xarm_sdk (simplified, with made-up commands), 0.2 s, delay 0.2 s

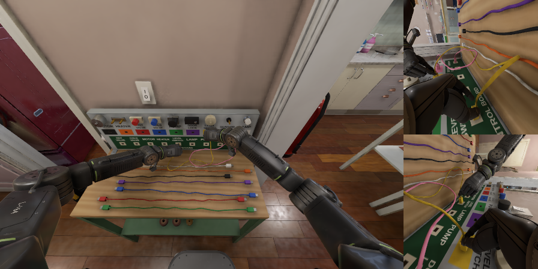R 618 -40 964, 77 0 -64, 1 100 0, 0, tips 15 30 105, 15 44 106, 6 38 53, -8 35 47, -19 35 42. L 603 139 864, 77 0 -64, 1 100 1, 8, tips 12 -24 104, 13 -54 105, 6 -37 62, -8 -33 54, -18 -32 50. Base. Head 0 45. Camera 125 1 1462, 71 0 -70, 0 -100 0
right.set_servo_cartesian([617.8, -40.1, 963.9, 179.9, 50.0, 179.6])
right.set_gripper_position(0)
right.move_thumb(15.3, 30.5, 104.8)
right.move_index(14.6, 44.1, 105.8)
right.move_middle(5.5, 38.2, 52.7)
right.move_ring(-8.2, 35.4, 47.3)
right.move_little(-18.6, 35.4, 42.4)
left.set_servo_cartesian([602.9, 138.9, 863.7, 179.5, 50.3, 179.0])
left.set_gripper_position(86)
left.move_thumb(12.3, -24.4, 104.3)
left.move_index(12.9, -53.7, 105.0)
left.move_middle(5.7, -36.5, 61.8)
left.move_ring(-8.1, -33.4, 54.4)
left.move_little(-17.6, -32.4, 49.8)
base.move(0.0, 0.0, 0.0)
head.move(0.0, 45.0)

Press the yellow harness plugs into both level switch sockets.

right.set_servo_cartesian([630.4, -42.2, 958.7, 179.9, 50.3, 179.4])
right.move_thumb(17.0, 63.3, 86.8)
right.move_index(20.6, 12.4, 85.8)
right.move_middle(5.5, 38.2, 52.6)
right.move_ring(-8.3, 34.6, 48.1)
right.move_little(-18.4, 35.5, 42.3)
left.set_servo_cartesian([608.0, 136.5, 860.1, 180.3, 50.0, 179.6])
left.set_gripper_position(56)
left.move_thumb(12.5, -27.2, 104.4)
left.move_index(12.7, -51.6, 105.1)
left.move_middle(5.6, -36.9, 62.3)
left.move_ring(-8.1, -33.4, 55.4)
left.move_little(-17.4, -32.5, 49.9)
base.move(-0.2, 0.0, 0.0)
head.move(0.1, 45.1)
